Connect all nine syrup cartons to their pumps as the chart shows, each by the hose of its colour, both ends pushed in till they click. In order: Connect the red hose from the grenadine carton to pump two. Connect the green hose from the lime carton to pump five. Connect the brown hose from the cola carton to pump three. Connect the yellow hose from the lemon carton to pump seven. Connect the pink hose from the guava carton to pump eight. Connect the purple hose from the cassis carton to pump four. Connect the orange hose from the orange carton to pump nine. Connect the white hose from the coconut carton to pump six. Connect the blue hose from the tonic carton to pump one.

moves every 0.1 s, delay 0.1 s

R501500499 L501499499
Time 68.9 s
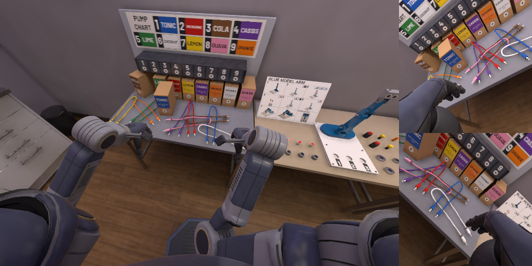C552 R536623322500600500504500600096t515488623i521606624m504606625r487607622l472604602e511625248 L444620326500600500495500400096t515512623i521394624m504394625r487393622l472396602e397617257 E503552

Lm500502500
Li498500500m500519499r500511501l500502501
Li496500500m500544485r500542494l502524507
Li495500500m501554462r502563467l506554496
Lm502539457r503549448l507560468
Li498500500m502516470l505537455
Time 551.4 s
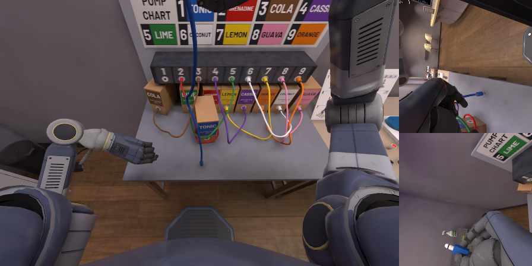C555 R491506322411482459455541579004t517533624i516559626m507545563r490544556l478542550e593567305 L452621307534580550418500557026t515481624i515425626m507456574r490460566l479461559e397618238 E500555

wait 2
L505505499501503498500
L511512499502507496500
L518521499503512494500
L525528499504516492500
L530533499505519490500
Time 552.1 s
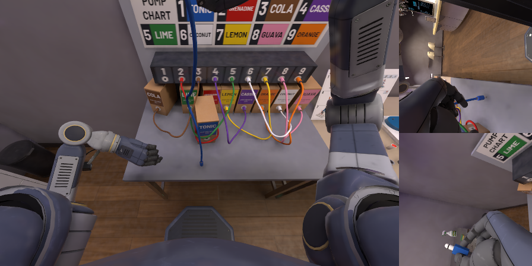C555 R491506322411482459455541579004t517533624i516559626m507545563r490544556l478542550e593567305 L457627307544576548424503565026t515481624i515425626m507456574r490460566l479461559e401621238 E500555

L532536500505520490500e514510510
L532534500505518491500e510507514
L531531501504516492500e509506516
L529525502503511494500e509505516
L527520503502505497500e508504513
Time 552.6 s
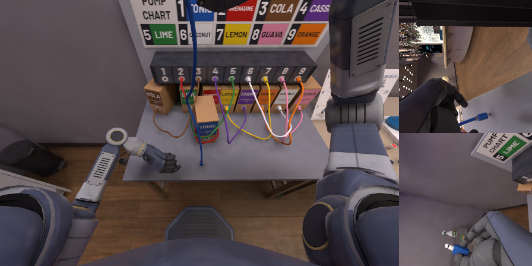C555 R491506322411482459455541579004t516533624i516559626m507545563r490544556l478542550e593567305 L475644307571562534452507587026t515481624i515425626m507456574r490460566l479461559e409627244 E500555

L525516503501502499500
L523513503
L517509503
L510505501
L504502500
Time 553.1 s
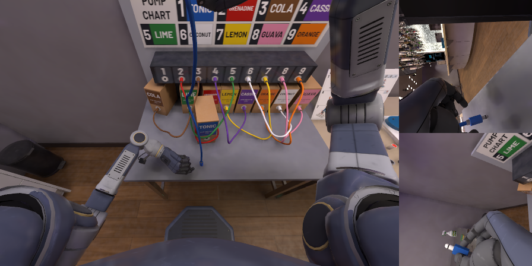C555 R491506322411482459455541579004t516533624i516559626m507545563r490544556l478542550e593567305 L489653309574560531457507590026t515481624i515425626m507456574r490460566l479461559e414629250 E500555

L501500499
hold
hold
Rt500515495 L507502498t500496500i500507499
L515506498
L519507499t500496500i500506500
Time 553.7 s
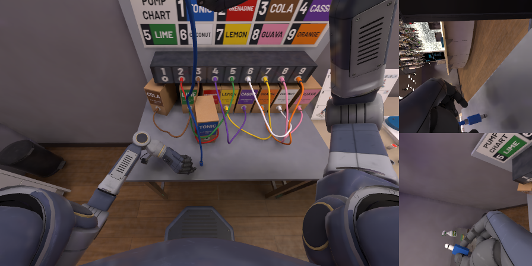C555 R491506322411482459455541579004t516533624i516559626m507545563r490544556l478542550e593567305 L492654309574560531457507590022t515480624i515428625m507456574r490460566l479461559e415630250 E500555

L519506501t500497500i500504500
L517504503t500497500i500504500
L514503504t500497500i500505500
L508501503t500496500i500504500
Li500505500
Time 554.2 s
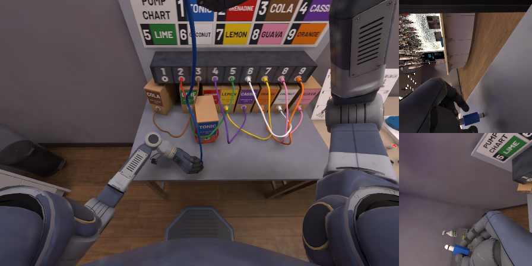C555 R491506322411482459455541579004t515534624i516560626m507545563r490544556l478542550e593567305 L500657311574560531457507590015t515475624i515435625m507456574r490460566l479461559e417630254 E500555

Lt500496500i501505500
Lt500496500i501505500
L500500499t500496500i501505500
Lt500498499i500503499
Lt500491498i501509497m500500498r500500498l500500499
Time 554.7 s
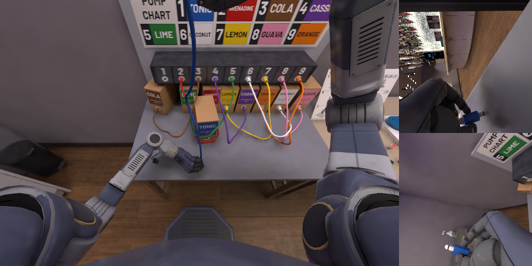C555 R491506322411482459455541579004t515534624i516560626m507545563r490544556l478542550e593567305 L501657311574560531457507590007t515471624i516440626m507456574r490460566l479461559e418630255 E500555

L500498499t501484495i502515494m500500497r500500497l501500497
Rt503514495i503482493 L500489499t502482494i503517493m500500497r500500497
L500479499500500501500t502482494i503518493m500500497r500500497l501499497e493495506
L499473499500499502500m500500497r500500497e491493509
L499471499499498504500t502483495m500500497r500500497l500500498
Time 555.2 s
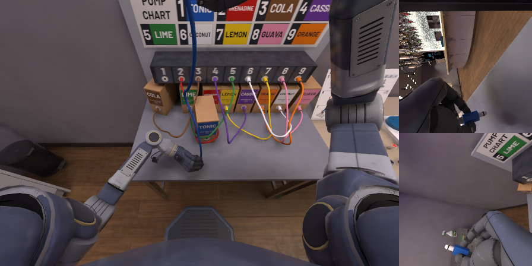C555 R491506322411482459455541579004t516533624i516559626m507545563r490544556l478542550e593567305 L501653311574560531457507590005t515469624i516442625m507456571r490460562l479461556e416629256 E500555

R501502498500501499500 L497473500495494512500m500500497r500500497l500500498
R503507497500502498500 L495477502490490520500
R507520495499505493500 L494480503486488524500m500500497r500499498l500499498
R512534493498508489500 L494481504484487525500
R515541491498510487500 L494482505483487525500m500500497r500499498l500499498
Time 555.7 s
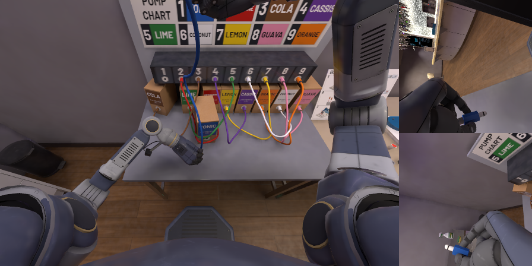C555 R492510321408486462460543581004t516533624i516559626m507545563r490544556l478542550e596568303 L498640312550582529444505582005t515469624i516442625m507456566r490460558l479460553e410621269 E500555

R516543491498511486500e527500476 L494483505482487525500e503465549
R515543491498511486500t502519494i503480492e525498476 L493483505480487523500e508465545
R514543491498510486500t502523492i504477490e521498477 L493483506479487522500m500499499r499498499l500499500
R513543491498509485500t503526490i505474488 L492483506479486520500
R513543491499509485500t504528488i506471486 L492484505480484517500
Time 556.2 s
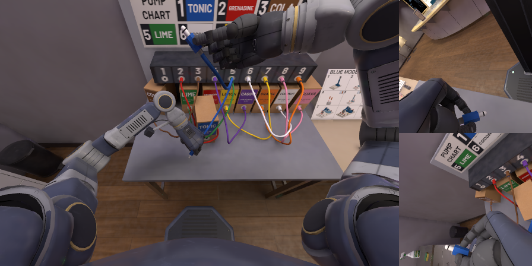C555 R500535318402509482489553584003t516533624i516559626m507545563r490544556l478542550e609568290 L492631315503600502424502565005t515469624i516442625m507456563r490459556l478459551e412603294 E500555

R513543491499509485500t505530486i505468483 L491486502486476512500
R512542491499509485500t506532485i506467482e513492482 L490487499492469509500
R512542491499508484500e510490485 L489486498495465507500
R512543491499507484500t505531486e508491487 L489486497496464506500
R512543492499507485500e506491489 L490487497495464505500
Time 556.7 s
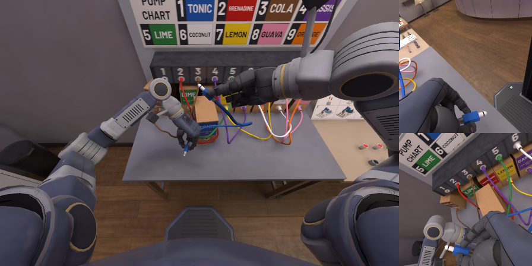C555 R508560314407536498518554582002t515534624i516559626m507545563r490544556l478542550e617565280 L487623315489596474402495522005t515469624i516442625m507455563r490457556l478458551e409600295 E500555

R513543493498506484500e503488494 L490487498494464505500
R513543493498505484500e501489498 L489487498494464505500
R512542493498505484500e500487502 L489487497493464504500
R511540493498505485500e498487506 L489486497493465502500
R510536493498504487500e495489508 L489487497493465501500
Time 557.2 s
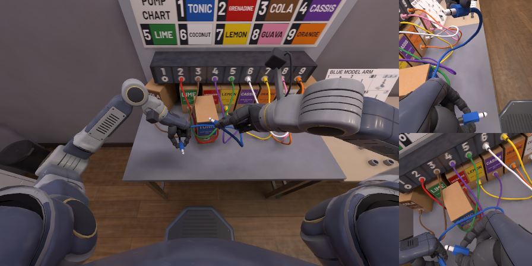C555 R516587311423563506544546577002t515534624i516558626m507545563r490544556l478542550e618559278 L481615313506591459415484451005t514469624i516442625m507455563r490457556l478458551e398601283 E500555

R507523495499502491500 L489487497492464501500
R503510497 L489487496492465500500
Rt505529488i506470485 L488486495492465499500t504483494e489499485
R500500499500500499500t504521492i504478490m500500499 L488487495493465498500e490498486
Rt504514496i503484494 L489487495493465497500e492499487
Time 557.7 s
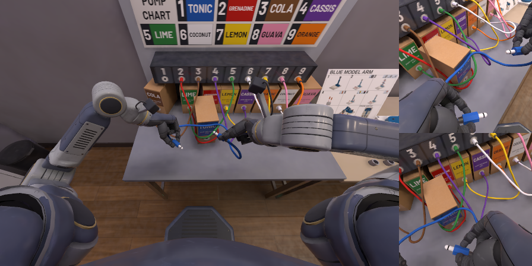C555 R519596310430571507551542575003t516534624i516559626m507545563r490544556l478542550e617557279 L476608312535585461463474411005t514469624i516442625m507455563r490457556l478458551e392602274 E500555

L489487495493465496500e494499490
Rt502516495 L489487495494465496500e495499493
L489487494494466495500e496497495
L489487494495466494500e494493497
Rt499515495i501485494m500500501 L490487494496466494500e487480500
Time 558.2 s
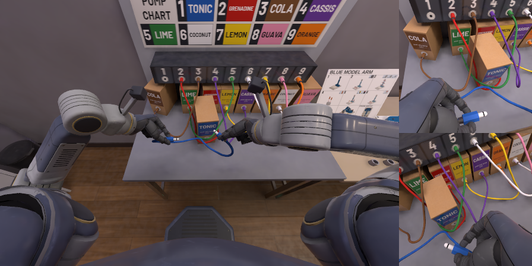C555 R519596310430571507551542575000t518540623i518551623m507545562r490544556l478542550e617557280 L471601310562577484522464409005t515469623i516442625m507455563r490457556l478458551e389600269 E500555

Rt499512495i501488495l500500501 L492489494497471494500e482468499
Rt498497502i499504503m499498512r500497511l501497509 L494492495498477495500e486472501
Rt498499502i499502502l501497509 L497496496
Rt499500501i500499501r500498508 L500498498500497499500
Rt499504500
